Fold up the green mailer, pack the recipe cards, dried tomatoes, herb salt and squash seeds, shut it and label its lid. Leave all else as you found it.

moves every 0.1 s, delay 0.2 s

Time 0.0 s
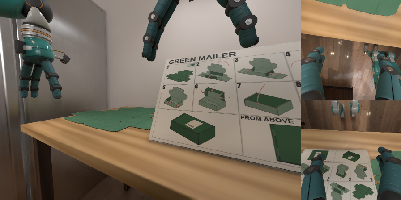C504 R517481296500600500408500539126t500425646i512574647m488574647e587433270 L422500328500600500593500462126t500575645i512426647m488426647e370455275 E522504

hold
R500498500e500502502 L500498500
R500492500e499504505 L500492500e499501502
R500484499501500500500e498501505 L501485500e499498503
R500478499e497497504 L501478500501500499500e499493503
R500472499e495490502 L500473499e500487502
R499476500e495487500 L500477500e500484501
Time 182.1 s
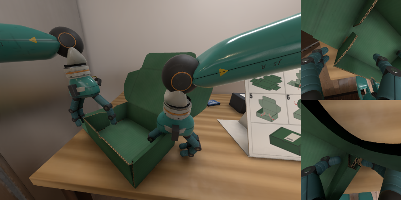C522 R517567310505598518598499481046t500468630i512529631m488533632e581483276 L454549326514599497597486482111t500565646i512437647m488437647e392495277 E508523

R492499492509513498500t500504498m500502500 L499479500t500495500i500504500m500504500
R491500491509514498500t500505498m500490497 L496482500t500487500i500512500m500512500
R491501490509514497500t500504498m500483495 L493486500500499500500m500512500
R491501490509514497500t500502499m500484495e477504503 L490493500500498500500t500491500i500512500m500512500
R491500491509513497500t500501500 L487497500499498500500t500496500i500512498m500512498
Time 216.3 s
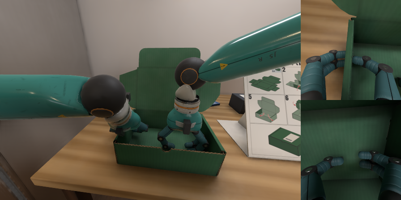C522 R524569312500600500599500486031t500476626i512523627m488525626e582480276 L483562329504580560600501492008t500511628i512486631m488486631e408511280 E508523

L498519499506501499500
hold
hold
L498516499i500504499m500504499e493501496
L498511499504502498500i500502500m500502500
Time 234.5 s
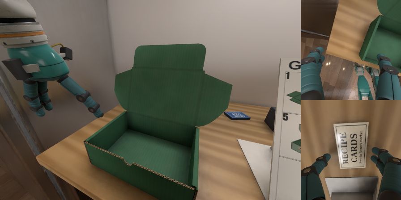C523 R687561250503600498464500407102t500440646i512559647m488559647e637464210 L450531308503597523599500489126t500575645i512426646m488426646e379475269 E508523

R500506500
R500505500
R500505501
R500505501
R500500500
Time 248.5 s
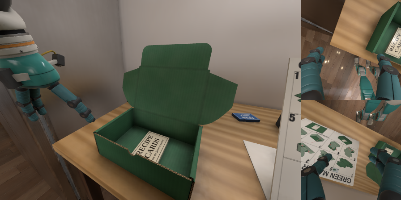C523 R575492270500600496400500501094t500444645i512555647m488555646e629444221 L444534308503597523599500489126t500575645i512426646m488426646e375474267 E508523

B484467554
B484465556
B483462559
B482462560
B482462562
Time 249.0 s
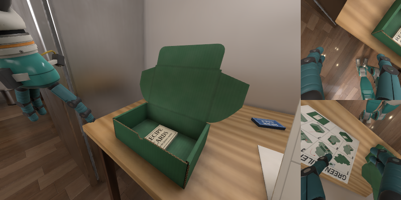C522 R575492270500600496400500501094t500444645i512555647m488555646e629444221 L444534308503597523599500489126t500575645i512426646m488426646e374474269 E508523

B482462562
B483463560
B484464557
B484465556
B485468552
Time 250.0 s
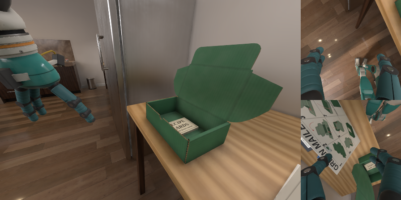C522 R575492270500600496400500501094t500444645i512555647m488555646e629444222 L444534308503597523599500489126t500575645i512426646m488426646e374474267 E508523

B495490517
B497495509
hold
hold
hold
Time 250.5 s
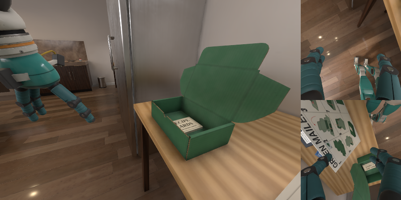C522 R575492270500600496400500501094t500444645i512555647m488555646e630444223 L444534308502597523599500489126t500575645i512426646m488426646e374474265 E508523

hold
hold
R516495491
R533490483
R547489477
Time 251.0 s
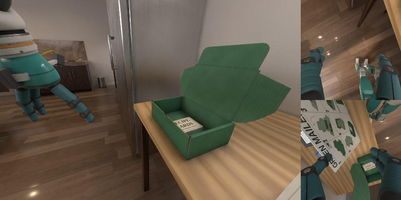C523 R576492270500600496400500501094t500444645i512555647m488555646e630444222 L444534308503597523599500489126t500575645i512426646m488426646e375474265 E508523

R555491475
R560495476
R561500479
R561507481
R561511483e493500466
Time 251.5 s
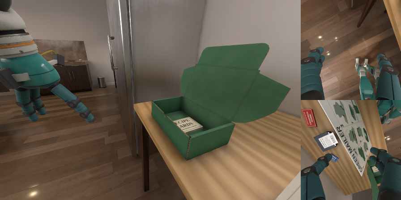C522 R604487257499600497400499501094t500444645i512555647m488555646e633443194 L444534308503597523599500489126t500575645i512426646m488426646e375474265 E508523

R560516485e494501475
R560520487e495501482
R558525487e497500489
R557530488e499500496
R555533489e501501501
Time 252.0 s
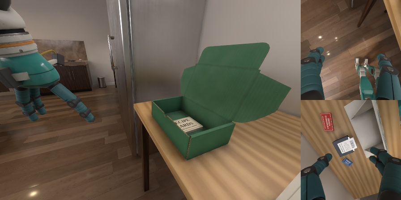C523 R637495248499600496400499502094t500444645i512555647m488555647e629442177 L444534308503597523599500489126t500575645i512426646m488426646e375474265 E508523

R552538489
R547542489
R544546488
R538550485
R531554482
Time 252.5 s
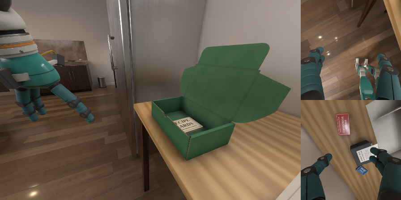C523 R666516241499600496400499501094t500444645i512555647m488555647e630443179 L444534308503597523599500489126t500575645i512426646m488426646e375474265 E508523

R519556478
R507556474
R494551470
R485543470501499500500
R482531474
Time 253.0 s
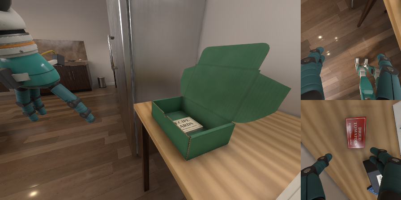C523 R677545228500600496400500501094t500444645i512555647m488555647e633446186 L444534308503597523599500489126t500575645i512426646m488426646e375474265 E508523

R483520480
R489510489
hold
hold
hold
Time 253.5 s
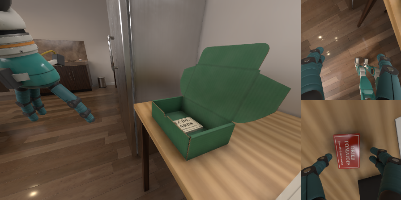C522 R670558218500600497400500500094t500444645i512555647m488555647e632446183 L444534308503597523599500489126t500575645i512426646m488426646e375474265 E508523

hold
R500500501
R502501502
R503502504
R503502505
R503501505
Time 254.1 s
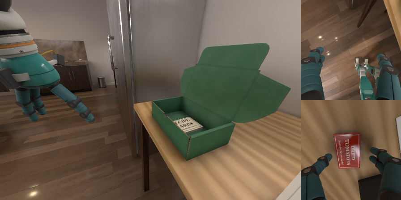C523 R670558218500600497400500500094t500444645i512555647m488555647e632446183 L444534308503597523599500489126t500575645i512426646m488426646e375474265 E508523

R503501505
R503502504
R503502504
R503503503
R501504502
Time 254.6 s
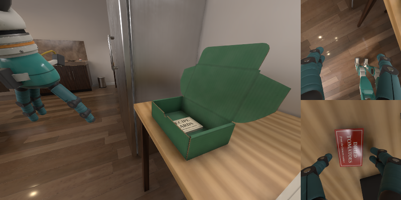C523 R672559221500600497400500500094t500444645i512555647m488555647e633448186 L444534308503597523599500489126t500575645i512426646m488426646e375474265 E508523

R500505500
R500505500
R500505500
R500505500
R500505500
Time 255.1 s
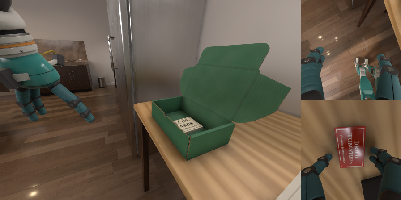C523 R672561221500600497400500500094t500444645i512555647m488555647e634449188 L444534308503597523599500489126t500575645i512426646m488426646e375474265 E508523

R500505500
R500505500
R500505499
R500505500
R500500500
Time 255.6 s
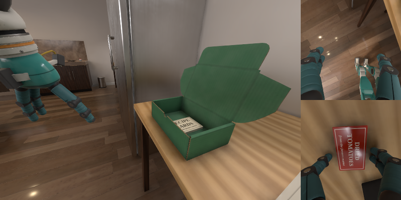C523 R673564222500600497400500500094t500444645i512555647m488555646e635450190 L444534308503597523599500489126t500575645i512426646m488426646e375474265 E508523

hold
hold
hold
hold
hold
R500501500t500507500i500493500m500493500
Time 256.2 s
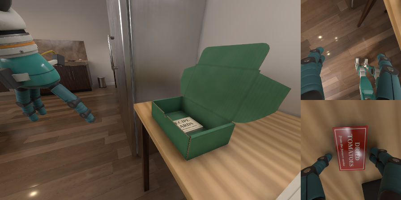C523 R673564221500600497400500500094t500444645i512555647m488555646e635450190 L444534308503597523599500489126t500575645i512426646m488426646e375474265 E508523

Rt500513500i500488500m500488500
Ri500488500m500487500
Ri500488500m500487500
Rt500504500i500495500m500494500
Rt500503500i500495500m500494500
Rt500494500i500499500m500499500
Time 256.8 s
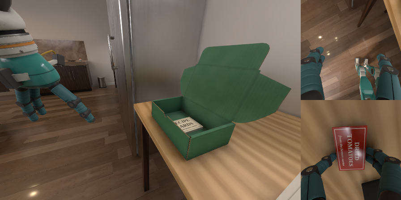C523 R672564221500600497400500500070t500456645i512542647m488544646e635450190 L444534308503597523599500489126t500575645i512426646m488426646e375474265 E508523

Rt500501500i500494499m500494500
Rt500509500i500488499m500489500
Rt500520498i500482498m500482499
Rm500484498
Rt500520497i500482497m500484498
hold
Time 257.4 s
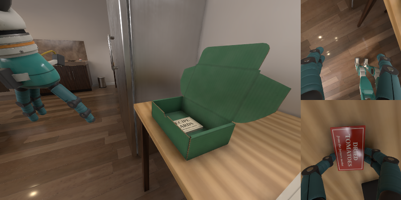C523 R672564222500600497400500500065t500456646i512538646m488538646e635450190 L444534308503597523599500489126t500575645i512426646m488426646e375474265 E508523

hold
R501498500
R501494500
R500488500
R501483502
R507479514
R513475528
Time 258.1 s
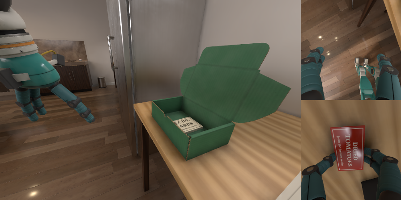C523 R672561221500600497400500500064t500456646i512537646m488537646e634449188 L444534308503597523599500489126t500575645i512426646m488426646e375474265 E508523

R517469540499498500500t500518497i500483497m500486498
R517463546499496500500
R512460549500492500500
R507460549500489500500
R501459550500486500500
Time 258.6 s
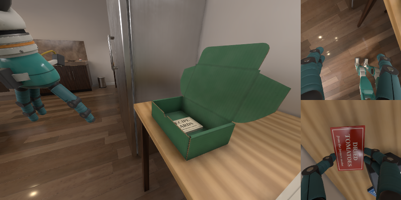C523 R679545238500600496400500497064t500456645i512537646m488537646e635450193 L444534308502597523599500489126t500575645i512426646m488426646e375474265 E508523

R495459549500485500500t500518498i500484498
R487460548500484499500t500517498m500487499
R479462546500484499500
R470462544500484500500m500487498e495492524
R464465541500483500500
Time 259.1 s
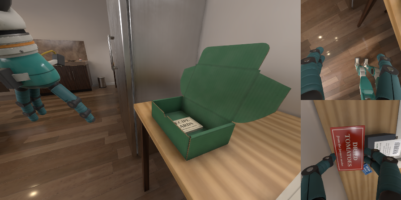C523 R678523265501600496404500472064t500456645i512537647m488537646e635452207 L444534308502597523599500489126t500575645i512426646m488426646e375474265 E508523

R458469537500483500500
R452473533500484500500
R448476530500484500500
R445479527500484500500t500516498i500485497m500488498
R442483524500484500500
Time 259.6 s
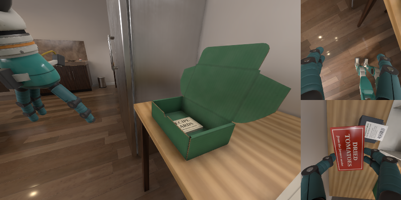C523 R658505287502600497418500443064t500456645i512537647m488537647e632448218 L444534308502597523599500489126t500575645i512426646m488426646e375474265 E508523

R440485521500484500500
R439489519500485501500e491492519
R439492518499485501500
R438494516499485500500
R437496515500485500500
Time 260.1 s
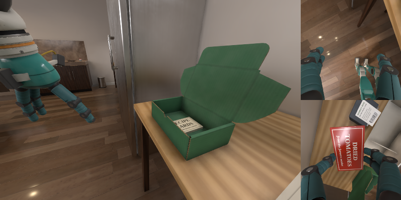C523 R626496300503600498438500421064t500456645i512537647m488537647e629445227 L444534308502597523599500489126t500575645i512426646m488426646e375474265 E508523

R437499514500485501500
R437502513500485501500
R437505513500485501500e478497531
R437508513500485500500
R437511513500484500500
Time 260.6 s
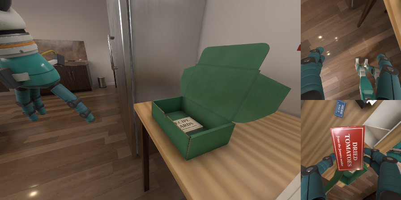C523 R591494308504600498463500407064t500456645i512537647m488537647e620443242 L444534308502597523599500489126t500575645i512426646m488426646e375474265 E508523

R439514514500483501500
R440519514500483501500
R441523515500482500500
R445528517501481500500
R450534519501480501500
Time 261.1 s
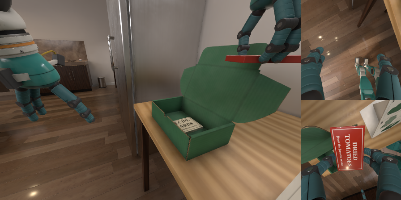C523 R557501316504600499494499400064t500456645i512537647m488537647e604445261 L444534308502597523599500489126t500575645i512426646m488426646e375474265 E508523

R458542523500480501500
R467547526500480500500
R480549527501486500500
R492546526501494501500
R501540522
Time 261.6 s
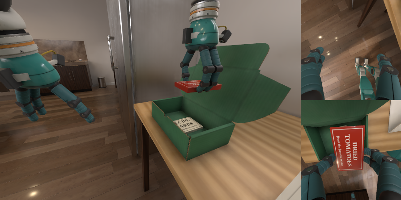C523 R532522327504600500531498405064t500456645i512537647m488537647e582458275 L444534308502597523599500489126t500575645i512426646m488426646e375474265 E508523

R506530517501500500500
R505515509
R502505503
hold
R501500500
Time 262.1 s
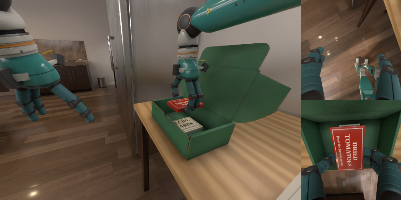C523 R530540337504600500536499407064t500456645i512537647m488537647e573469279 L444534308502597523599500489126t500575645i512426646m488426646e375474265 E508523

R502502500
R505512503
R508524506
R506533504
R503535502
